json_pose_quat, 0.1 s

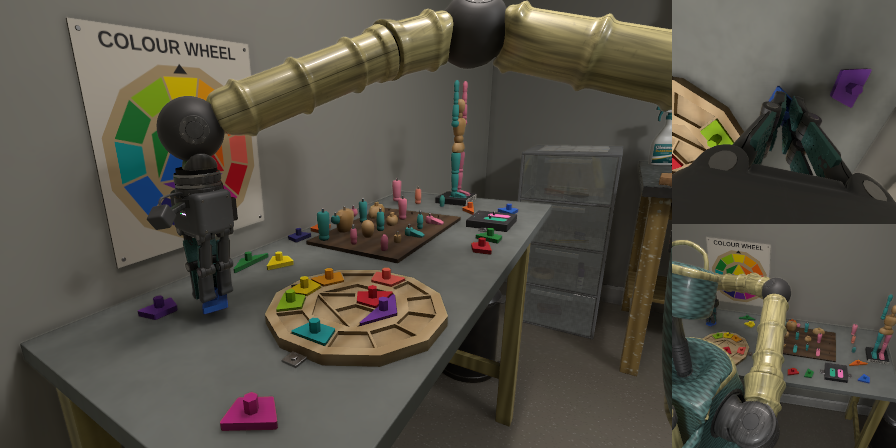R 630 425 51, 0 0 -100, 97 23 0, 8. Base. Camera 62 570 297, 80 -53 -27, -56 -83 -4
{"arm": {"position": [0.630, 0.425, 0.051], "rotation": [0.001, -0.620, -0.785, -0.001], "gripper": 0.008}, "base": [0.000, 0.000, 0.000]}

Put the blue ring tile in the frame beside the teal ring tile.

{"arm": {"position": [0.610, 0.414, 0.074], "rotation": [-0.001, -0.573, -0.819, -0.001], "gripper": 0.000}}
